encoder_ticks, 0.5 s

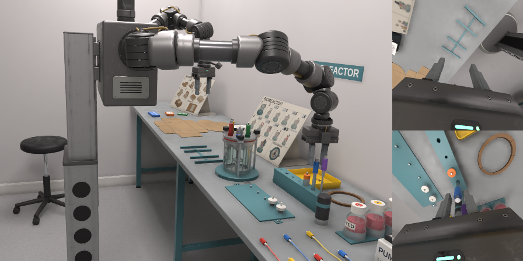R joints 95 24 -127 54 -64 24 44, 655 -359 164, 0 0 -100, 98 -17 0, 30. L joints 122 43 -121 121 -72 15 97, 455 306 308, 0 0 -100, -92 -39 0, 60. Torso joints 806. Base. Camera -116 -1385 552, 30 92 -24, 95 -30 5
3133,2321,605,2661,1325,2319,2548,30,3434,2540,676,3428,1233,2224,3155,60,806,0,0,2048

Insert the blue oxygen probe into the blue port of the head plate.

3116,2320,607,2655,1336,2311,2549,8,3434,2540,676,3428,1233,2224,3155,60,806,0,0,2048
